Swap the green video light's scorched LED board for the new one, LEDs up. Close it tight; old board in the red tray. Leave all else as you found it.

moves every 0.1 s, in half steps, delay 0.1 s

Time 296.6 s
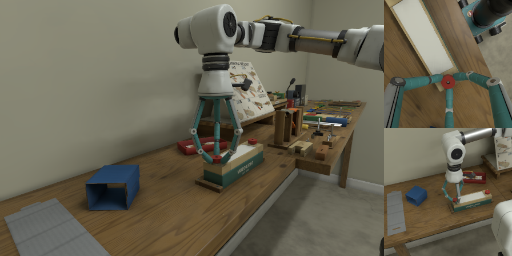C513 R512546371500600500484500401023t500482699i517508700m487511699e565465442

Rt500498500i500501499m497500500
Rt500498500i501501500m497501500
Rt500493500i506503500m494503500
Rt500494500m494502500
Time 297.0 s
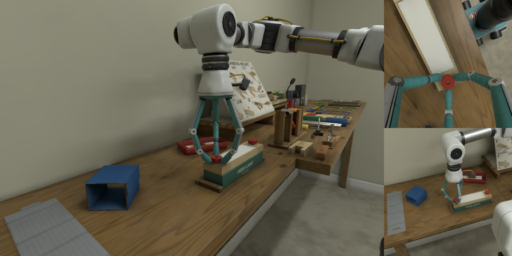C513 R512546370500600500489500401028t500479699i518510699m483512699e565465442

hold
R500494498t500498500i502502500m497501500
R500476498t500493500i506504500m493503500
R500454498t500488500i511506500m489506500
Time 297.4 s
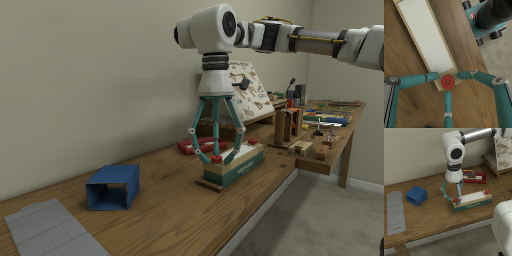C513 R513545370500600500489500401041t500473699i523513699m477514699e565465442

R501434496t500487500i511506500m488506500
R501424496
R501420496
R501420496
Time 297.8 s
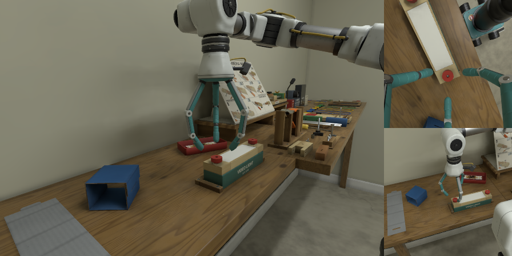C513 R513535370500600500489500401069t500459699i535520699m465520699e566461441

R501426496i501501500
R499434496
R498444498
R498454498
